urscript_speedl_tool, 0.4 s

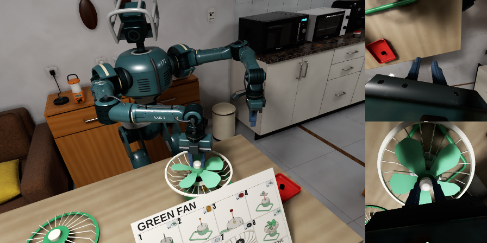R 4 590 667, 0 100 0, 98 0 -21, 30. L 258 564 885, 0 100 0, 6 0 100, 28. Base. Camera 759, -4 52 85, 100 9 0

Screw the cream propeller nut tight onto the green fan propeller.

speedl(in_tool([0.000, 0.002, 0.000, 0.00, 0.00, 2.05]), a=5) # right
rq_move(255) # right
speedl(in_tool([0.000, 0.000, 0.000, 0.00, 0.00, 0.00]), a=5) # left
rq_move(189) # left
set_base([0.000, 0.000, 0.000])
